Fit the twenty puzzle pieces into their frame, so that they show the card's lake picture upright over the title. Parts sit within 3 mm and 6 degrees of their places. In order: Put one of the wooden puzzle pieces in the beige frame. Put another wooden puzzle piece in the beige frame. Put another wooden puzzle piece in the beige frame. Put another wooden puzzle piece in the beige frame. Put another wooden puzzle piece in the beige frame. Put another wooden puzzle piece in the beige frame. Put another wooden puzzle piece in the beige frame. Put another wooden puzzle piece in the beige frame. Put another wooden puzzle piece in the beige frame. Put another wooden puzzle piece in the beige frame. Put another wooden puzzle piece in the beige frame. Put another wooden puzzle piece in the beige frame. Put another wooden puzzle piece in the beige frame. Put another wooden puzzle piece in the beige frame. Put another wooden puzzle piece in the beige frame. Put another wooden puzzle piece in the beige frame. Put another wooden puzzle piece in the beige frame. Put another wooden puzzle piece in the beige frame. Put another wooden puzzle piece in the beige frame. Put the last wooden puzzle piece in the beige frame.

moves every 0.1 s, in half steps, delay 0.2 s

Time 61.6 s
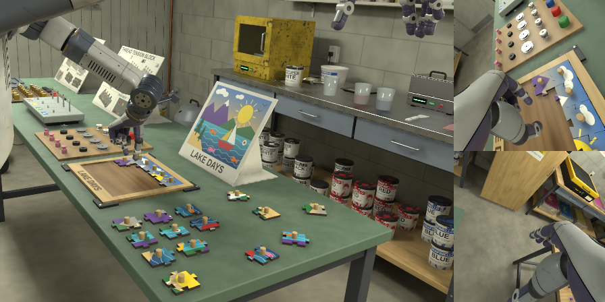C518 R550502408500600500596500527096t515488623i521606624m504606625r487607622l472604602e515477321 L441603543502600502561500421017t515476624i515431625m507456572r490460565l478460558e387509513

L551502383498576501500
L551500386498574501500l501501501
L552500388498574501500l501501501
L552502385500576500500
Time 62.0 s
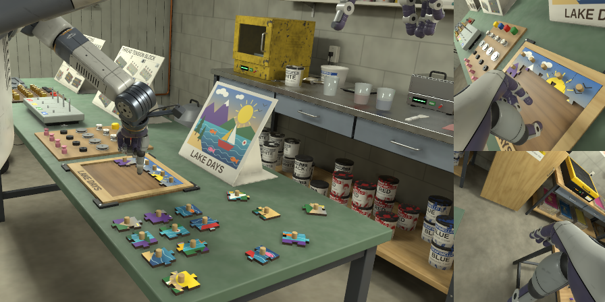C518 R550501408500600500596500527096t515488623i521606624m504606625r487607622l472604602e515477321 L451603520501600501512500401017t515476624i515431625m507457574r490460566l478460559e386511512

L551504386500574500500
L550508389500572500500
L542516409500560500500
L532524430499546498500
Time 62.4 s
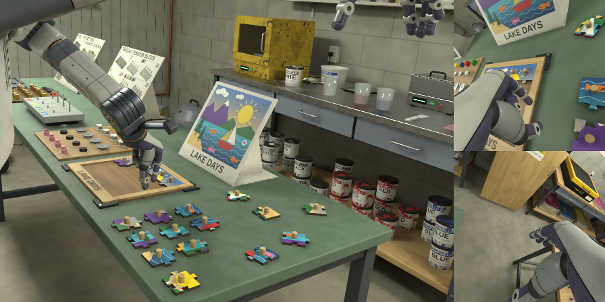C518 R550502408500600500596500527096t515488623i521606624m504606625r487607622l472604602e515477321 L462603496500600501460500408017t515476624i515431625m507457574r490460566l479461559e386522511

L518526459497526499500
L507522486497510499500
L501514497
hold
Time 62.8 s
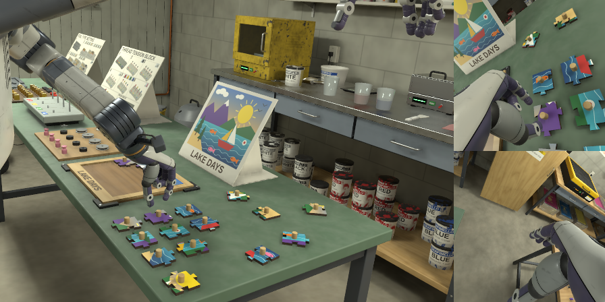C518 R551502408500600500596500527096t515488623i521606624m504606625r487607622l472604602e515477321 L468608484500600500437500422017t515476624i515431625m507457574r490460566l479461559e387531509

L500500500500500500500
hold
hold
L500510500t500495500i500505500
L500520500
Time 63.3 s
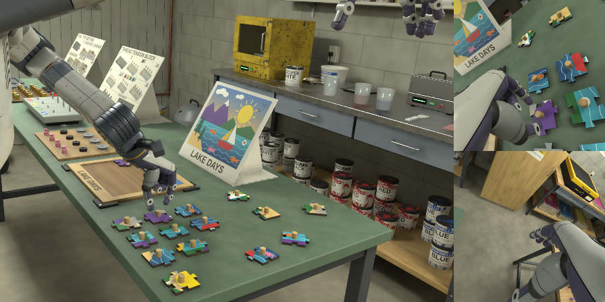C518 R551502408500600500596500527096t515488623i521606624m504606625r487607622l472604602e515477321 L468609484500600500436500423017t515476624i515431625m507457574r490460566l479461559e387531509

L500526500t500495500i500505500
L501522502t500495500i500505500
L498514501t500496500i500505500
Lt500496500i501505500
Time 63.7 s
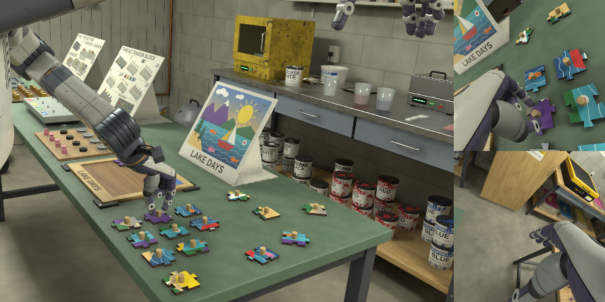C518 R550502408500600500596500527096t515488623i521606624m504606625r487607622l472604602e515477321 L468613484500600500436500423008t515470624i515437626m507457574r490460566l479461559e387534508

Lt500495500i501506500
Lt500498500i501506500
Lt500501500i501508500
Li501509499
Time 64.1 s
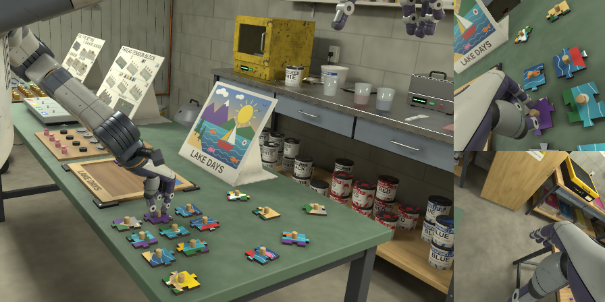C518 R550501408500600500596500527096t515488623i521606624m504606625r487607622l472604602e515477321 L468613484500600500436500423004t515467625i516440626m507456574r490460566l479461559e387534508

L500502500500500500500t500494499i501507498
L500494500t501489497i502509496m500500498r500500498l500500499
L498478501t501484496i502511495m500500497r500500497l500500497
L494460516t502484495i502510495m500500497l501500497
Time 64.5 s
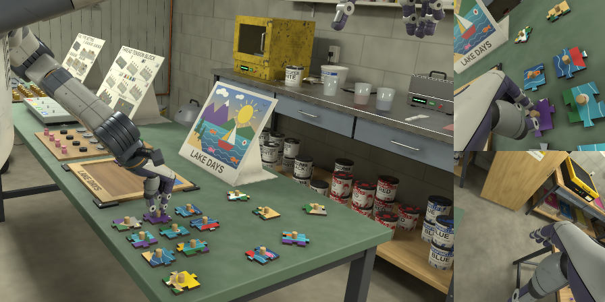C518 R551502408500600500596500527096t515488623i521606624m504606625r487607622l472604602e515477321 L468613484500600500436500423002t515468625i517446626m507456574r490460566l479461559e387534508

L486448541m500500497r500500497l501499497
L473454571m500500497r500500497
L460472597t501487496m500500497r500500497l500500498
L453488616m500500497r500500497l500500498
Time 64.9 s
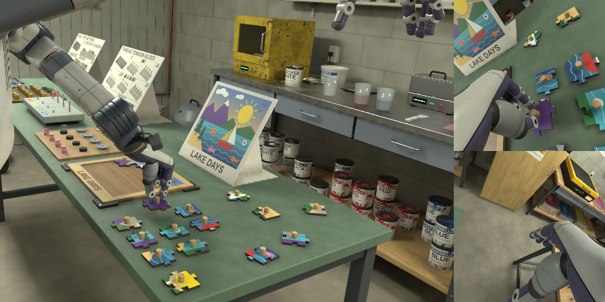C518 R551502408500600500596500527096t515488623i521606624m504606625r487607622l472604602e515477321 L466605490500600500436500423001t515466624i517444626m507456570r490460562l479460556e386525510

L451496623t502490497i501510496m500500497l500500498e508376494
L451498623t502491498i501509497m500500497r500499497l500499498e502408489
L450498626t502490497i501510496m500500497l500499498e504432488
L449500621t502488497i502512496m500499498
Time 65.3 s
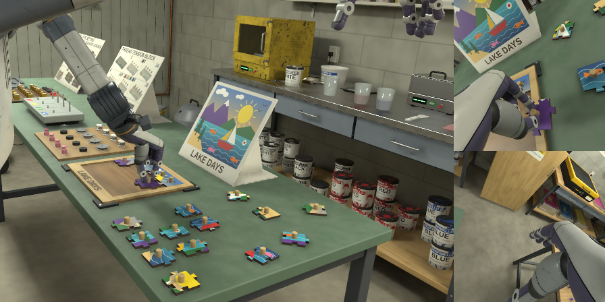C518 R551502408500600500596500527096t515488623i521606624m504606625r487607622l472604602e515477321 L455603516500600500436500423001t515466624i517444626m507456566r491460558l479460553e387491511

L449500621i502513495m500499498r499499499l500499499
L451500623i501512496
L451504620t502488496r499499499
L457512604
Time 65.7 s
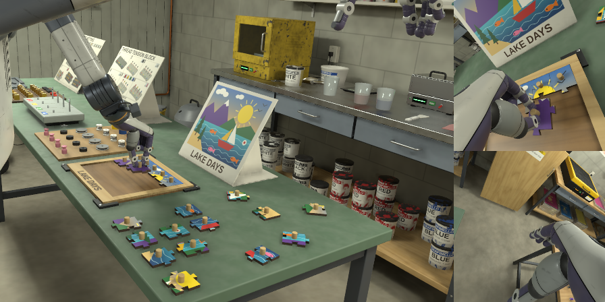C518 R551502408500600500596500527096t515488623i521606624m504606625r487607622l472604602e515477321 L444603540500600500436500423001t515466625i517444626m507455563r490458557l478459551e387485510

L470526576
L483532546
L492528520503498501500
L499518506t502490497i502510496r500499499
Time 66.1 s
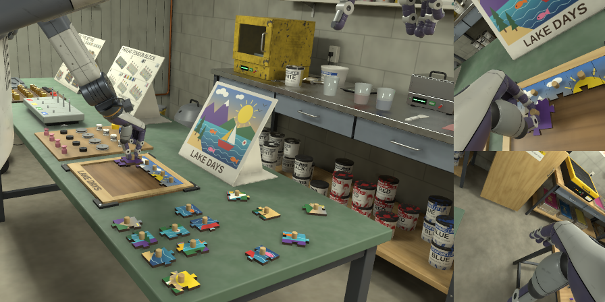C518 R550501408500600500596500527096t515488623i521606624m504606625r487607622l472604602e515477321 L438607556500600499436500423001t515465624i516444626m507455563r490458556l478458551e385489510

Lt501494499i501507498r500499500
Lt501495499i501506498m500500502r500500501l500500501
Li501507498m500500503r500500502l501501502
Lr500501502
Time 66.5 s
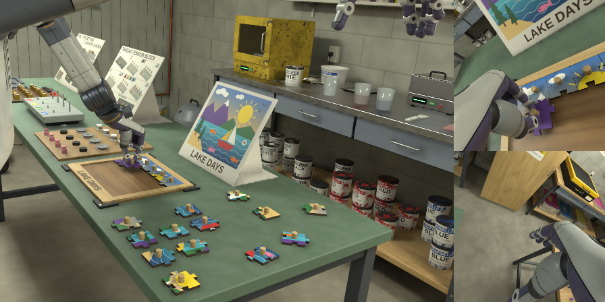C518 R551502408500600500596500527096t515488623i521606624m504606625r487607622l472604602e515477321 L437610557500600501437500422002t515466625i516444626m507455563r490458556l478458551e384494511

L499500498m500501502
L498500497501494497500
L498500497502490496500
L501500497507492500500
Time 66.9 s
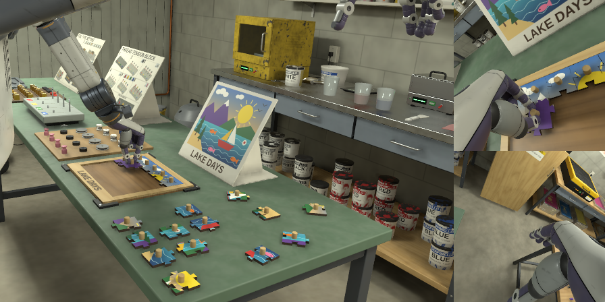C518 R551502408500600500596500527096t515488623i521606624m504606625r487607622l472604602e515477321 L437610557500600501438501422001t515466625i516444626m507456566r490459558l479459553e384494511

L501502497511496505500
L501506497
L501506497
L500506500
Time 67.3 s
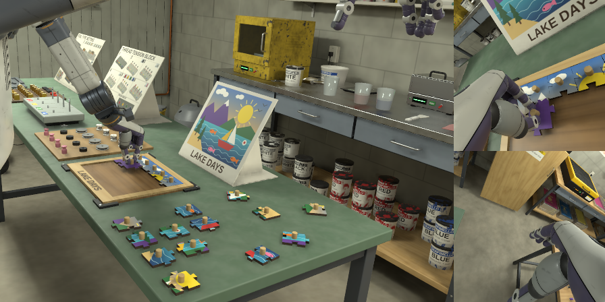C518 R550501408500600500596500527096t515488623i521606624m504606625r487607622l472604602e515477321 L437610557499600506441504419001t515466625i516444626m507456566r490459558l479460553e384494511

L500506500
hold
L500502500
hold
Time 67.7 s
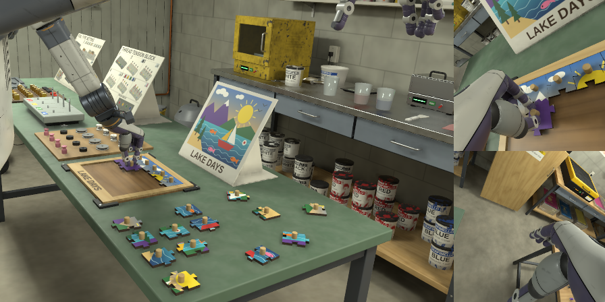C518 R550501408500600500596500527096t515488623i521606624m504606625r487607622l472604602e515477321 L437611557499600506441504419001t515466625i516444626m507456566r490459558l479460553e384495511

hold
L501500502
L501500504497500499500
hold
L499500503498500497500
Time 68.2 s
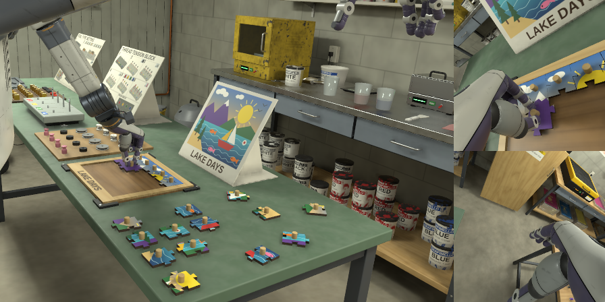C518 R550502408500600500596500527096t515488623i521606624m504606625r487607622l472604602e515477321 L437611557499600506441504419001t515466625i516444626m507456566r490459558l479460553e384495511

L499502503494500495500
L498502504489500491500t500493498i501506498r500500501l500500501
L495504503487500492500
L497504502490502492500
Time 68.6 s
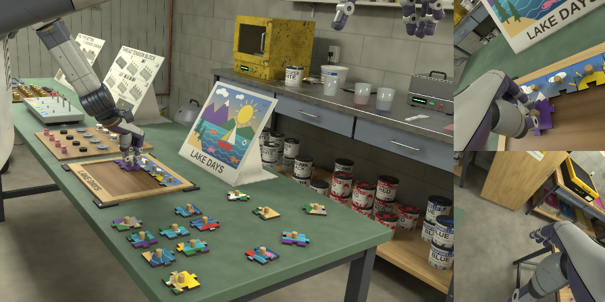C518 R551502408500600500596500527096t515488623i521606624m504606625r487607622l472604602e515477321 L437611557501600503441503419001t515466625i516444626m507456566r490459558l479460553e384496511

L498504501
hold
hold
hold
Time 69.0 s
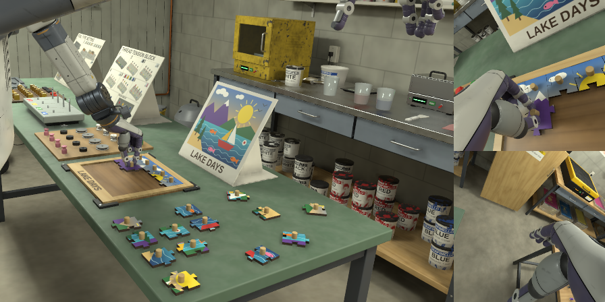C518 R550501408500600500596500527096t515488623i521606624m504606625r487607622l472604602e515477321 L437612558506600496440501420001t515466625i516444626m507456566r490459559l478460554e382497511

L500502500t500497499i500503499
L500504500t501500500i500501500
Lt500502500i500498500
L500500500t500504500i500496500
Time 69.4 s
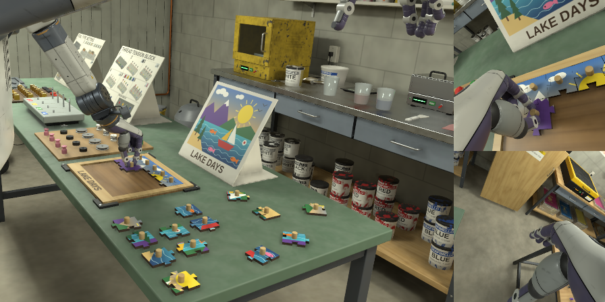C518 R550501408500600500596500527096t515488623i521606624m504606625r487607622l472604602e515477321 L437612558506600497440501420002t515467625i516443626m507456566r490459559l478460554e382498511

L499488498t500510499i499488499m500500502r500500502l500500501
L501472494499504503500t500512500i499485499m500501503l501501503
L506458474502518503500t500506500i499491500m500502504r500500502l501501504
L510454447502534503500t501501500i500498500m500501504r500500502l501501503
L514464418501550502500t500498500m499499504r500500502l500500502
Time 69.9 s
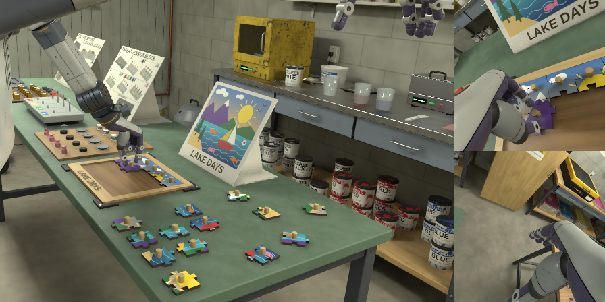C518 R550502408500600500596500527096t515488623i521606624m504606625r487607622l472604602e515477321 L437610557506600496440500420016t515476624i515432625m507457568r490459561l478460555e382495511

L516482399501562502500m499500502r500500502l500500502
L520494387500572500500t500499500m500499502r500500502
L521500384500574500500
L521502382501576502500m500499501r500501501e457530486
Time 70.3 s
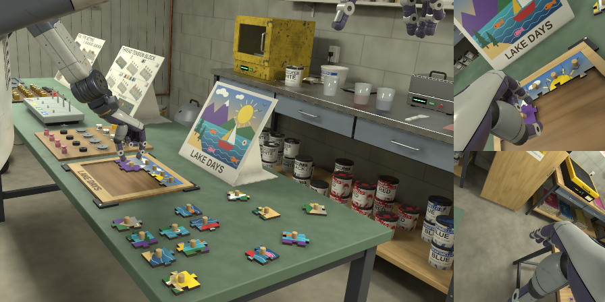C518 R551502407500600500596500527096t515488623i521606624m504606625r487607622l472604602e515477321 L439603542502600497418500443017t515476624i515430625m506457573r490459564l479461559e375490507

L522500379503576501500r500501501e473528492
L521500382503576501500
L521500382500576500500
L521502382500576500500
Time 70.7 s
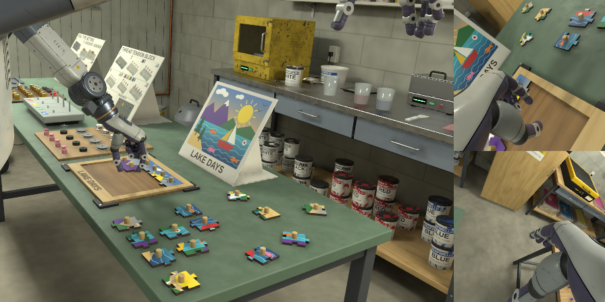C518 R550501408500600500596500527096t515488623i521606624m504606625r487607622l472604602e515477321 L444603519500600498400500492017t515476624i515430625m506457574r490459565l479461560e367494504

L524500382502576499500
L523502381502576499500
L521506384500574500500
L516516402500562500500
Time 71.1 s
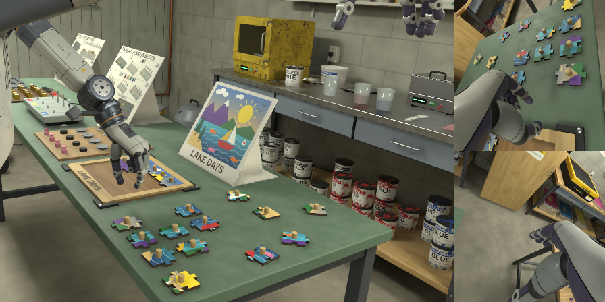C518 R550502408500600500596500527096t515488623i521606624m504606625r487607622l472604602e515477321 L448603495500600500410500544017t515476624i515430625m506457574r490460566l479461560e370498507

L514524425500548500500
L509524456497528499500
L504522481
L499514496500502500500
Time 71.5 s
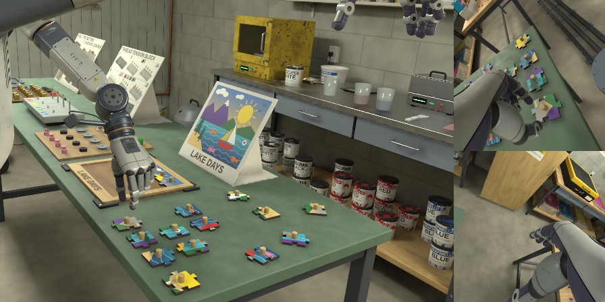C518 R551502408500600500596500527096t515488623i521606624m504606625r487607622l472604602e515477321 L452606475500600501438499578017t515476624i515430625m506457574r490460566l479461560e380504511

hold
hold
hold
L501510502t500495500i500504500
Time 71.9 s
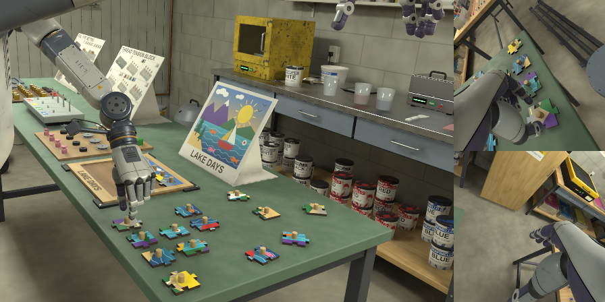C518 R550501408500600500596500527096t515488623i521606624m504606625r487607622l472604602e515477321 L452609473500600500442500582017t515476624i515430625m506457574r490460566l479461560e383507512

L501520502
L500526500t500495500i500504500
L500522500t500496500i500505500
Lt500496500
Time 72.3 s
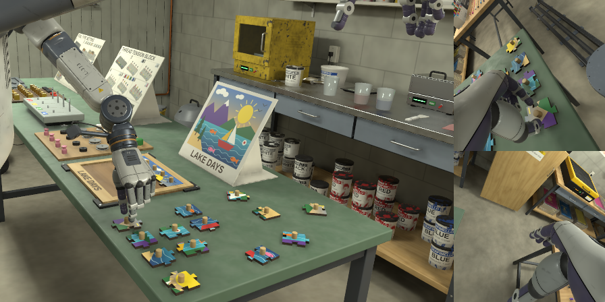C518 R550502408500600500596500527096t515488623i521606624m504606625r487607622l472604602e515477321 L453612473500600500442500581011t515471624i516434625m506457574r490460566l479461560e384508512

L498504501t500496500i500505500
Lt500496500i500505500
Lt500496500i500505500
Lt500499500i500502500
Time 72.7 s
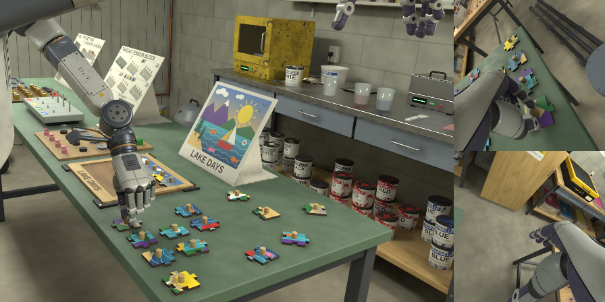C518 R550502408500600500596500527096t515488623i521606624m504606625r487607622l472604602e515477321 L453613473500600500442500581004t515467625i515439626m506457574r490460566l479461560e385509512

Lt500496498i501506498
Lt501493497i502508497m500500497r500500498l500500498
L501494502r500500497
L501476502t501492498i501507498m500500497r500500497l501500497
